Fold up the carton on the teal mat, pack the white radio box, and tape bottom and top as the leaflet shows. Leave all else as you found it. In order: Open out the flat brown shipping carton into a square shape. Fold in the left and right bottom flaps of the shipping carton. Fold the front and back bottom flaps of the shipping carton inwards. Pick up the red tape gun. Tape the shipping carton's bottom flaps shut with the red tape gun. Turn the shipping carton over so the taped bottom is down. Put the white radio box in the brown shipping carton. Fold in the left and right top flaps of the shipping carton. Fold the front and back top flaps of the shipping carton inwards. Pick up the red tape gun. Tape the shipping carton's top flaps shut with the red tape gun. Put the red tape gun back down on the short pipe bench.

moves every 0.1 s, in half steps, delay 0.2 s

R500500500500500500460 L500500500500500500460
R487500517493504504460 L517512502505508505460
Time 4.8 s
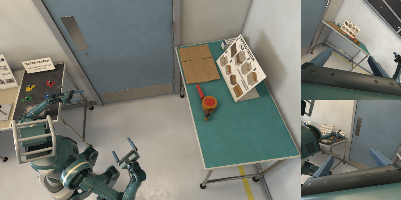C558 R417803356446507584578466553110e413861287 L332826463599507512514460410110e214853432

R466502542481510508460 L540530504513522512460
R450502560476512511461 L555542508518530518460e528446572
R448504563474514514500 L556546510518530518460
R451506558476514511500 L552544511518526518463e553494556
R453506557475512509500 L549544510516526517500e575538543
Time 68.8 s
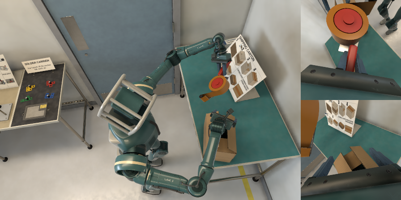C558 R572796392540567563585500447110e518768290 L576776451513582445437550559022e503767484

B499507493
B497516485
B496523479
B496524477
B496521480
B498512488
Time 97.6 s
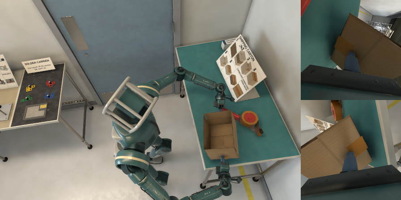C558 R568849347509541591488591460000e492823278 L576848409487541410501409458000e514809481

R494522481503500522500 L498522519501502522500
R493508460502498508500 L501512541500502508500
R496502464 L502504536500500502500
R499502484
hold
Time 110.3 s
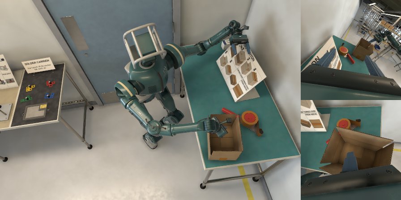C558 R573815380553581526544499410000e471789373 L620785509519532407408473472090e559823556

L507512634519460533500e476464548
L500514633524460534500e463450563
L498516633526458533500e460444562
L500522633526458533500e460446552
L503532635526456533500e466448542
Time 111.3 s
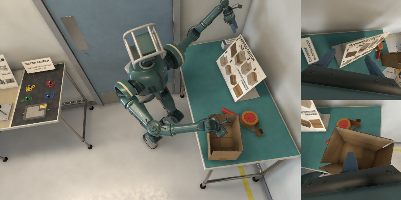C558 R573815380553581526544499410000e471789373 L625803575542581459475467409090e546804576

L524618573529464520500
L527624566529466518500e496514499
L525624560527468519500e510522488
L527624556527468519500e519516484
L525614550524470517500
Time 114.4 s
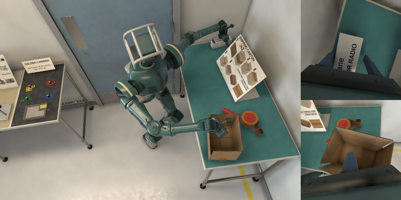C558 R573815380553581525544499410000e471789373 L623864605529596505518500402072e537817576

L500500498500500500460
L500500500500500500490
L500500500500500500490
L500500500500500500490
hold
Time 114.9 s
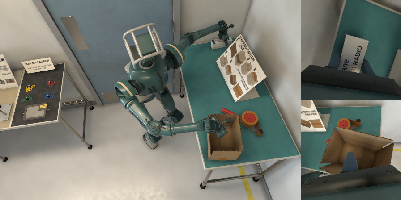C558 R573815380553581525544499410000e471789373 L623864605529596505518499402052e536817576

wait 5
L502498500
hold
hold
R452490478502508498540 L500464498
R403480458501518494540 L499428496
R375476445502522491540 L489406486501504496500
R376478447502520491540 L476410475501510494500e472500510
R379478451503520493540 L458432458501518487500
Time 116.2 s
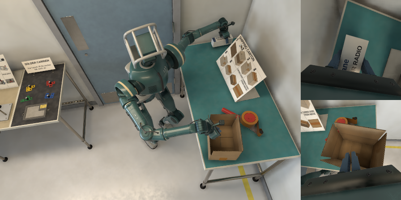C558 R554811372560578519533498406020e453791363 L621850603531595505516500401052e535814578

R377478451503520493540 L441444437500524482500
R376478449505520493540 L428454424502528479500
R376478447505520493540 L430458423502530479500
R378478449503520493540 L454476451499520488500
R387478453503520495540 L484492481
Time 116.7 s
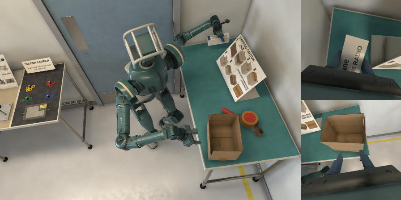C558 R525806361567573510517499401060e418793356 L607838588546589499496501400052e516823579

R428486471502512498540
R473496488
L500498500
hold
R498500500
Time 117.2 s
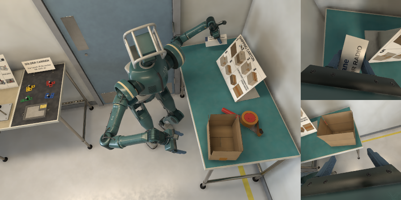C558 R510803354570572505508499400105e403793359 L605837585547588496492500400052e514824579

hold
B500499501
B501496504
B503492507
B504489510
B505486513
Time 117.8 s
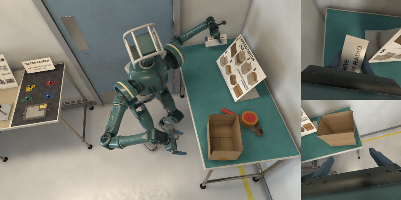C558 R510803354570572505508499400109e403793357 L604837586547588496493500400052e512824578

B506484516
B507481519
B508478521
B509475523
B510473526
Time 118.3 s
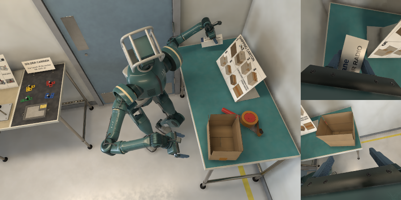C558 R514803348569572510515499401109e406793345 L592837586547588499500500400052e502824573

B511471528
B511469530
B512467531
B513465533
B514463535
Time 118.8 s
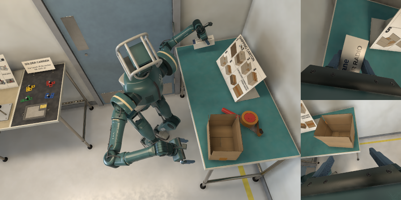C558 R520803340568572517525499403109e414793326 L573837584547588504510500401052e484824562

B514463536
B514462537
L500498500500500502500 B515461538
B515460538
B515460538
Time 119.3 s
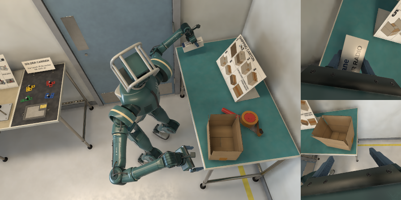C558 R528803332565572525537499407109e426793302 L551837581546588510522500402052e464824545

B515460538
B515461538
B515461538
B514461537
B514462536
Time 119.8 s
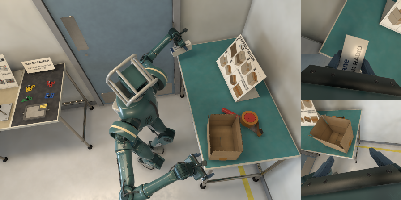C558 R541803322560572535551499414109e442793279 L525837571543588517537500407052e446824526

B514463536
B514465534
B513466533
B512468531
B510470529
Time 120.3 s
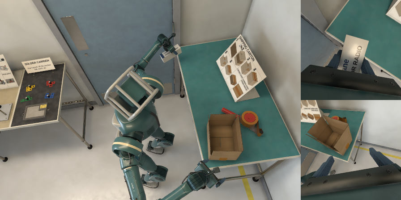C558 R551803316556572542560499420109e460793260 L506837562541588522547500412052e431824505

B510472526
B509475524
B508477522
B507479520
B507482517
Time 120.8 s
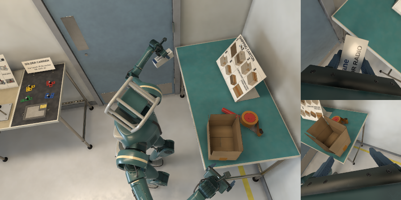C558 R560803312551572548569499427109e474793248 L489837551538588527557500418052e422824489

B506485514
B504488511
B503491509
B502494506
hold
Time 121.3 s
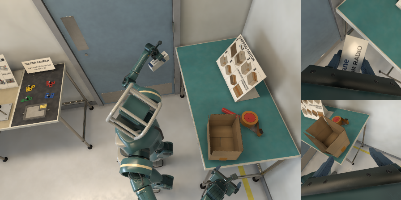C558 R565803310549572550572499431109e482793242 L482837546537588528561500420052e418824480

hold
hold
hold
hold
L529490455503522503500
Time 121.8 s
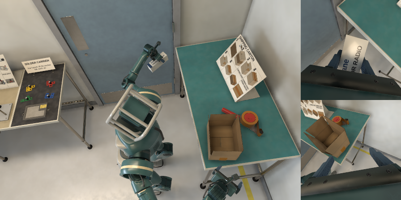C558 R565803310548572550572499431109e483793241 L481837545537588529561500421052e418824479

L558486411506546507500
L572482390508556508500
L572482390508558507500
L572484390506558507500
L572484390506558507500
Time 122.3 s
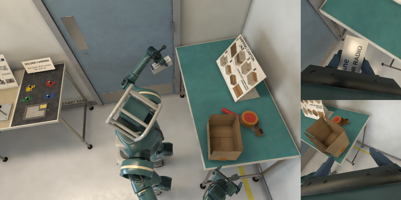C558 R565803310548572550572499431109e483793241 L493834528541589521534507406052e418824479

L575484392504554501500
L579484393501552496500
L582484396496552491500
L586484397493550487500
L590484396490546482500
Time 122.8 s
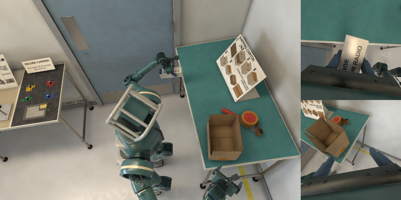C558 R565803310548572550572499431109e483793241 L512831500546589503485511402052e426822485

L592482398485542477500
L593482402479540470500
L596482405474538467500
L596480407472538465500
L596476405471538463500
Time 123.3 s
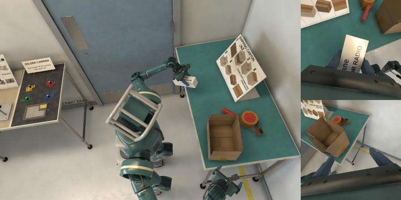C558 R565803310548572550572499431109e483793241 L536828473558576470450505414052e439823490

L589470403474538467500
L581464402479538472500
L569458403487540480500
L557454406495540485500e589418532
L539456426500532490500e573406527
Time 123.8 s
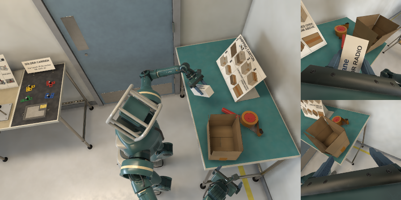C558 R565803310548572550572499431109e483793241 L559821447558548435424505436052e459819495

L522466452503520495500
L513472466506514499500
L510474471506514499500e540482497
L512474469506514499500e548520485
L511476467506516499500e555536478
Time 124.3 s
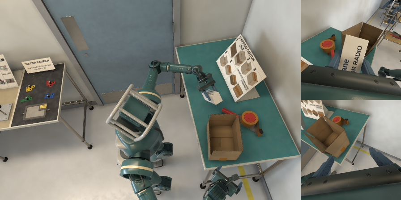C558 R565803310548572550572499431109e483793241 L566813431543547423411510456052e474802499

L509470457508520500500e571534468
L509462447515524503500
L510454441519526504500
L509450428524528505500
L510450414530532506500
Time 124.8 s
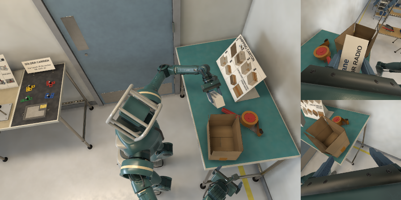C558 R565803310548572550572499431109e483793241 L569806420528555422404512474052e494809489

L513458399537534508500
L515474390541530509500
L514500388543520509500
L515528392542510507500
L517548398542502505500
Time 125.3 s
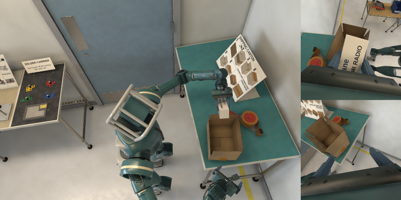C558 R566803310548572550572499431109e483793241 L572797395503579439400507505052e525798462

L517560400542498505500e541460399
L513550421533498503500e529456418
L506524462518498500500e510472463
L503504493
L501496504
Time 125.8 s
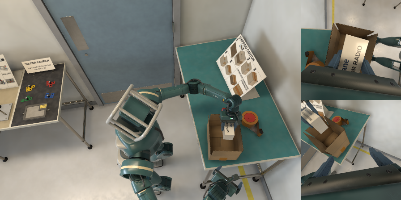C558 R566803309548572550572500431109e483793241 L576810371497596471400500508052e534789440

hold
L500516500
L502554502
L503586503
L502594502
